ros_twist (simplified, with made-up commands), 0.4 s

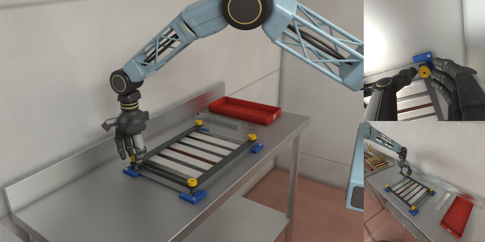R 855 133 69, 3 -1 -100, 86 -50 3, 36, tips 0 -30 176, 30 28 178, 0 29 178, -30 27 178. Camera 169 1003 665, 45 -80 -40, -88 -47 -5

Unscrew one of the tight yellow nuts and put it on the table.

twist: {linear: {x: 0.003, y: 0.004, z: -0.002}, angular: {x: 0.01, y: 0.01, z: -1.73}}
gripper: {position: 0.036}
thumb: {thumb_x: 0.000, thumb_y: 0.000, thumb_z: 0.000}
index: {index_x: 0.000, index_y: 0.000, index_z: 0.000}
middle: {middle_x: 0.000, middle_y: 0.000, middle_z: 0.000}
ring: {ring_x: 0.000, ring_y: 0.000, ring_z: 0.000}
